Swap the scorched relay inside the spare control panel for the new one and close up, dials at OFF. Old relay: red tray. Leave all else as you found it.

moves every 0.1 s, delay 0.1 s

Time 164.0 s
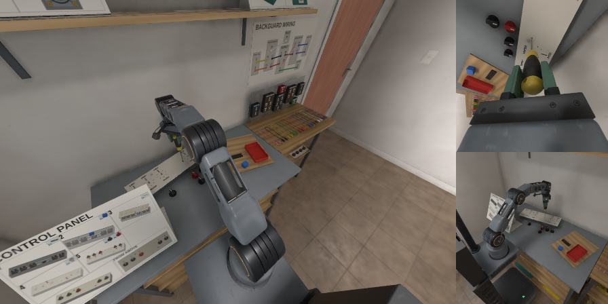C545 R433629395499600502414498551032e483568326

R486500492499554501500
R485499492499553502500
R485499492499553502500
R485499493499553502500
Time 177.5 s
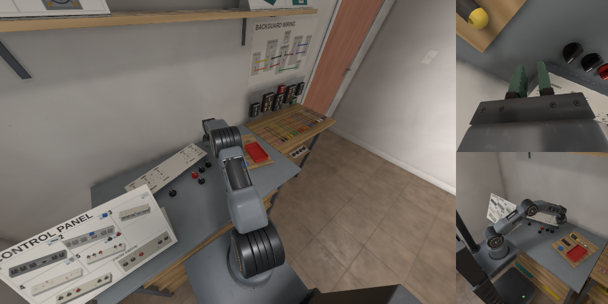C545 R470670422499599512478511403017e496584344

R465496474496518502500
R466495474496518502500
R466495474495518501500
R465495475495518501500
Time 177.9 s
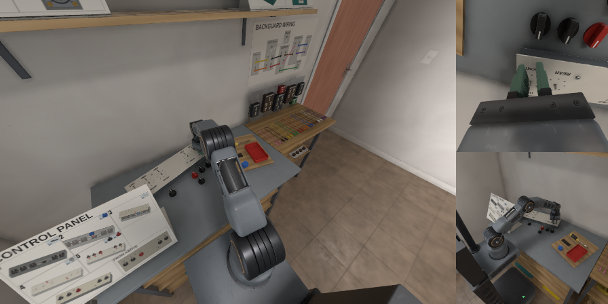C545 R457668412499600507456506410017e489581339

R465495475496517501500
R467496476496517500500
R474503480497514500500
R481509486498510500500
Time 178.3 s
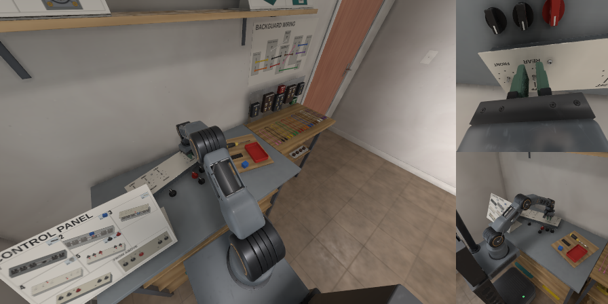C545 R442667401500600501434501425017e483580336

R491509493499505500500
R497505498
hold
hold
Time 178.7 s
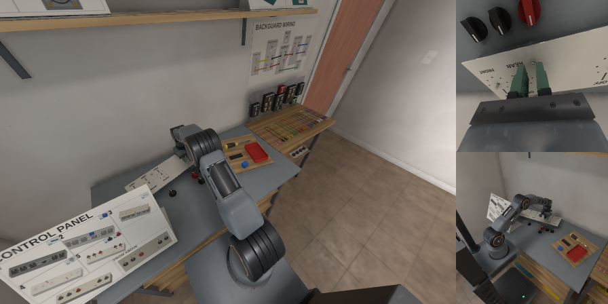C545 R440669399500600500430501428017e481582336

hold
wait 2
R499508499
R498516499
R498515499
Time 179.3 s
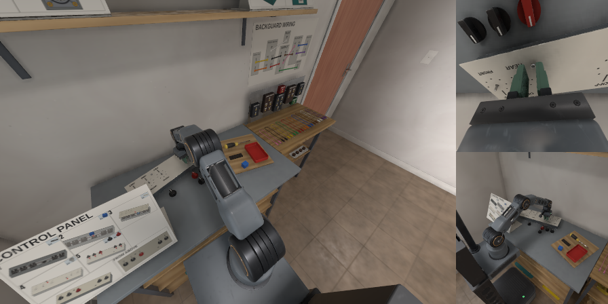C545 R439673399500600500430500428017e481583336

R499508500500500500483
hold
hold
hold
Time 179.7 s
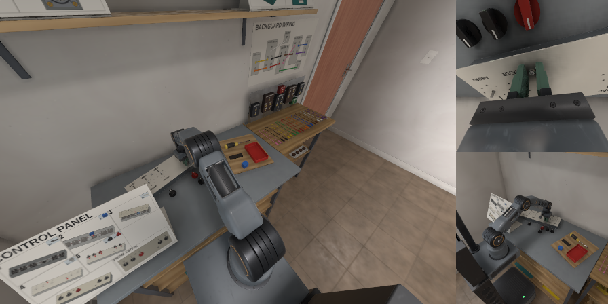C545 R439675399500600500430501428010e480584337

hold
hold
R500500500500496500500
R500500500500475500500
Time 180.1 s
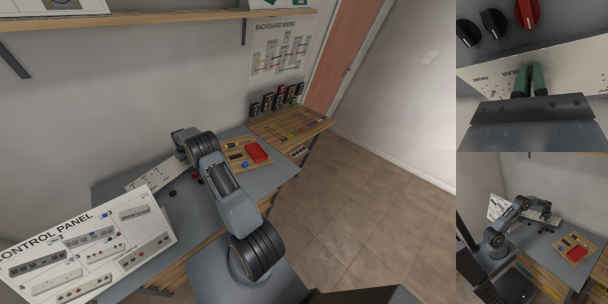C545 R439675399500600500432500427009e480584337

R500500500500452500500
R500500500500440500500
R501500500500438500500
R501500500500438500500
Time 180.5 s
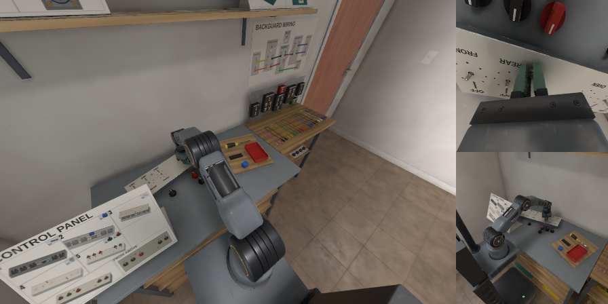C545 R439675399500600500513500401009e480585337

R501500500501437500500
R500500500501438500500
R500500500501438500500
R500500500500437499500
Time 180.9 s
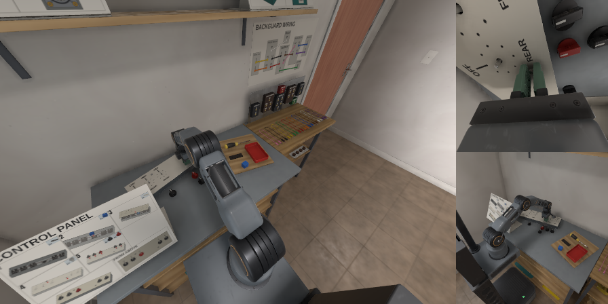C545 R439675399500600500579500439009e480584337

R500500500501437499500
R500500500501437500500
R500500500500438500500
R500500500500438500500
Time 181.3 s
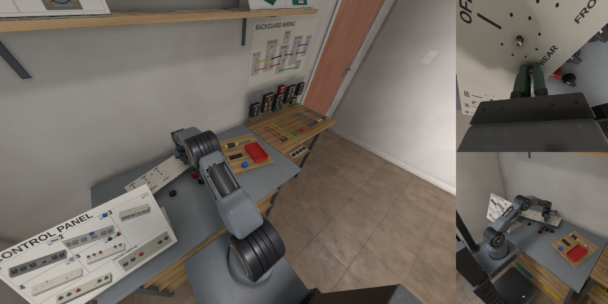C545 R439675399500600500597500524009e480584337

R500500501501438500500
R500500501501437500500
R500500500501437499500
R500500500501437499500
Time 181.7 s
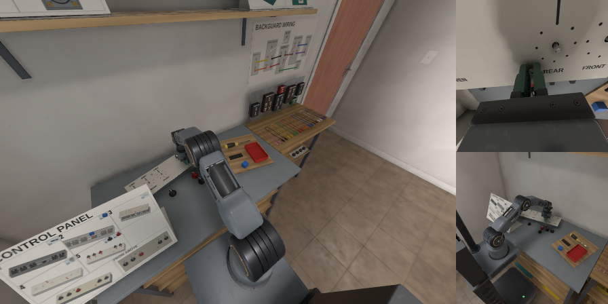C545 R439675399500600500542500591009e480584337

R500500500501437500500
R500500500501438500500
R500500500501438500500
R500500500501437499500
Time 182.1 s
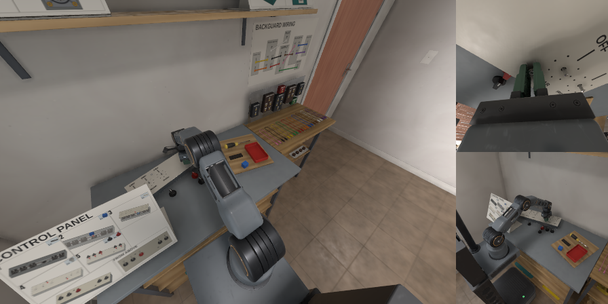C545 R439675399500600500446500584009e481584337

R500500500501437500500
R500500500500437500500
R500500500500438500500
R500500500501438500500
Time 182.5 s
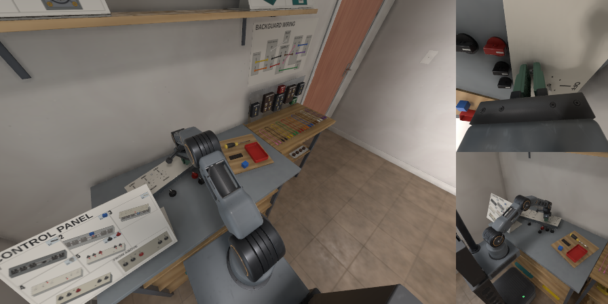C545 R439675399500600500402500521009e480584337

R500500500501442500510
R500500500501462500508
R500500500500485500500
hold
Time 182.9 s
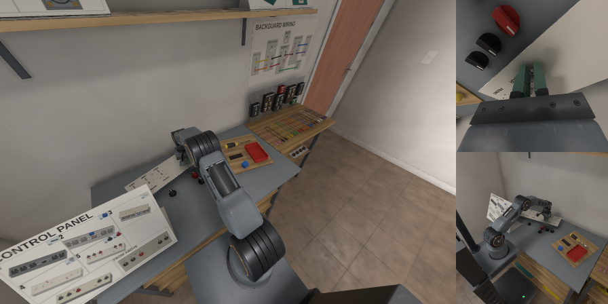C545 R439675399500600500406500466019e480584337

R500500500
hold
hold
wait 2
R500500500500525500500
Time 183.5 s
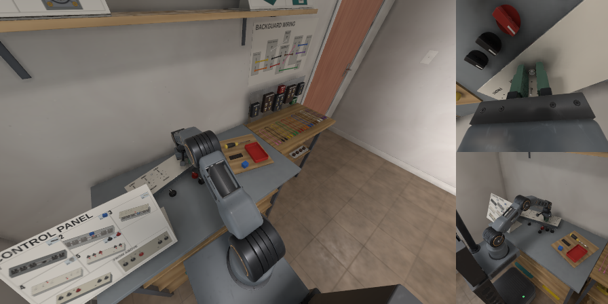C545 R439675399500600500406500466017e480584337

R500500500500550500500
R500500500499562500500
R500500500499562500500
R500500500499562500500
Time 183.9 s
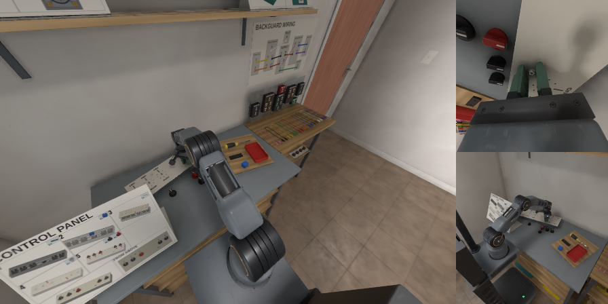C545 R439675399500600500409500542017e480584337

R500500500500562500500
R500500500500563500500
R500500500499563500500
R500500500499562500500
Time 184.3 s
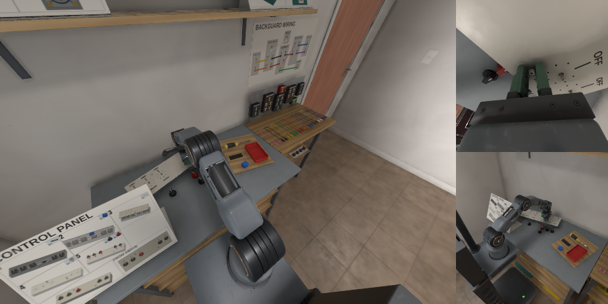C545 R439675399500600500477500597017e480584337

R500500500500562500500
R500500500500563500500
R500499500500563501500
R501500500499562501500
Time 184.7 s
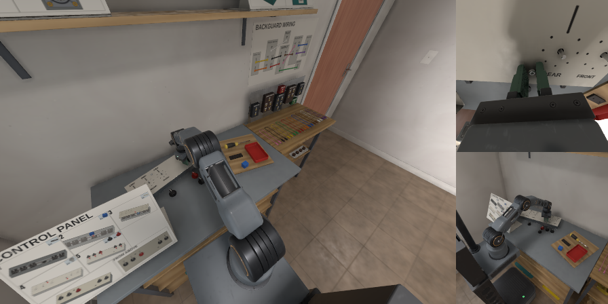C545 R439675399500600500562500579017e480584337

R500500500499562500500
R500500500499562500500
R500500500500562500500
R500500500500563500500
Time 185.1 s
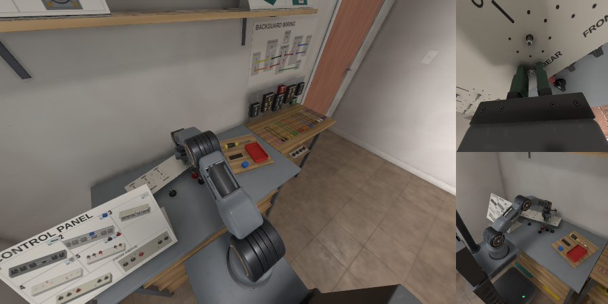C545 R439675399500600500600500502017e480584337

R500500500500563500500
R500500500499563501500
R500500500500562501500
R500500500500562500500
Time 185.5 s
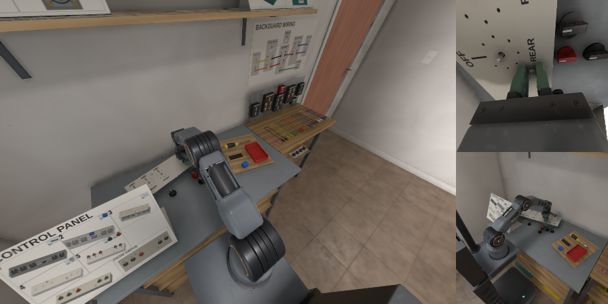C545 R439675399500600500563500423017e480584337

R500500499499562500500
R500500500499562501500
R501500500500563500500
R500500500500562500500
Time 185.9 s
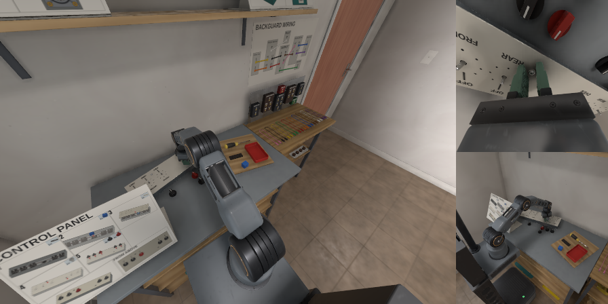C545 R439675399500600500479500402017e480584337

R499500500500558500483
R500499500500538500500
R500500500500515500500
R500500500
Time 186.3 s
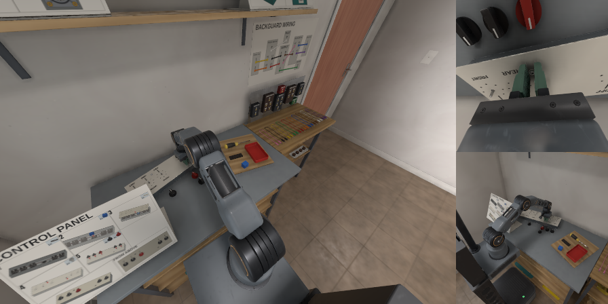C545 R439675399500600500430500428010e480584337

hold
hold
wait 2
R500500500500475500500
R500500500500450500500
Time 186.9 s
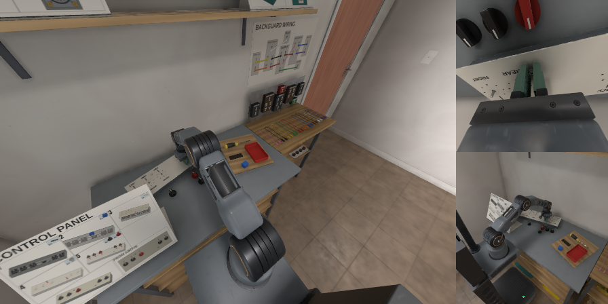C545 R439675399500600500440500420009e480584337

R500500500500439500500
R500500500500438500500
R500500500501438500500
R500500500501438500500
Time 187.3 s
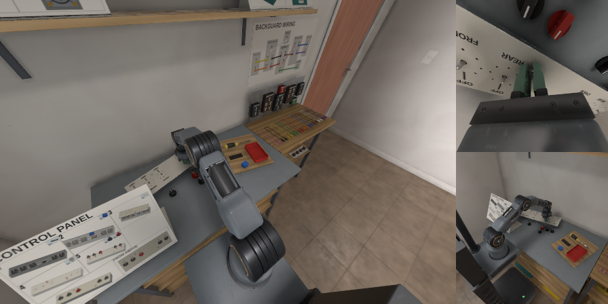C545 R439675399500600500524500403009e480584337

R500500500501437500500
R500500500500437499500
R500500500501437499500
R500500500501438500500
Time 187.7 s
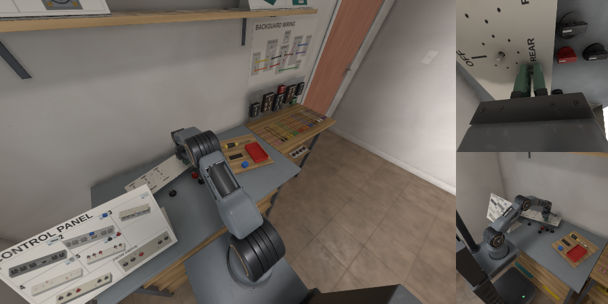C545 R439674399500600500595500469009e480584337

R500500500500438500500
R500500500500438500500
R500500500500437500500
R500500500501437499500
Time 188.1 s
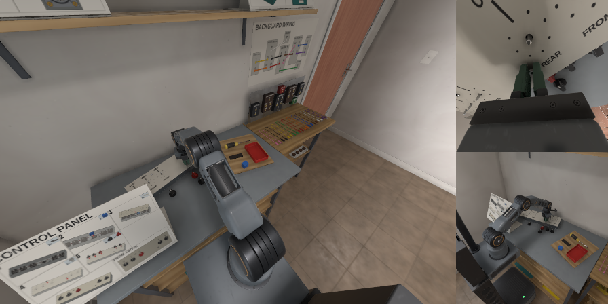C545 R439674399500600500584501555009e480584337

R500500500501437499500
R500500500501438500500
R500500500500438500500
R500500500501437500500
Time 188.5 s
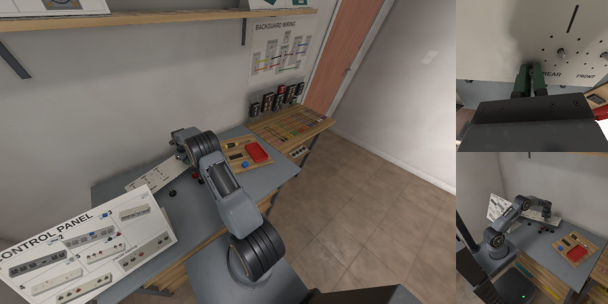C545 R439674399500600500521500598009e480584337

R500500500501437500500
R500500500501438500500
R500500500501438499500
R500500500501438499500
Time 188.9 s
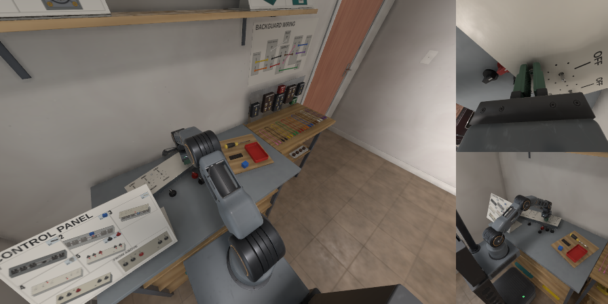C545 R439674399500600500429500570009e480584337

R500500500500437500500
R500500500500437500500
R500500500501438500500
R500500500501442500510
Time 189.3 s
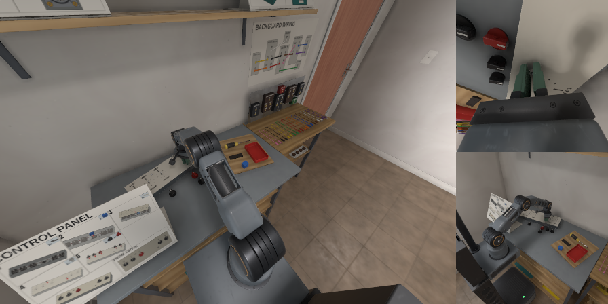C545 R439674399500600500401500488009e480584337

R500500500500462500508
R500500500500485500500
hold
hold
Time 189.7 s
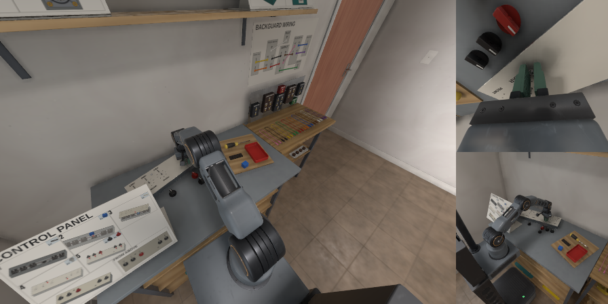C545 R439674399500600500406500466017e480584337

hold
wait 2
R500500500500525500500
R500500500500550500500
R500500500499561500500
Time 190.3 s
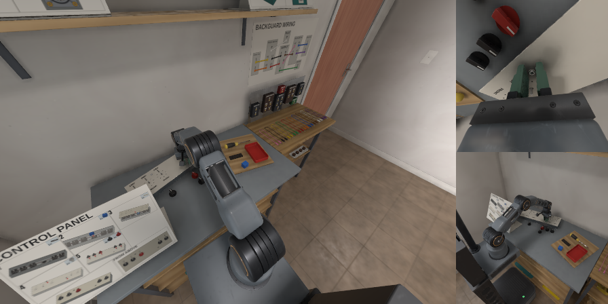C545 R439674399500600500401500488017e480584336

R500500500499562500500
R500500500500563500500
R500500500500562500500
R500500500500562500500
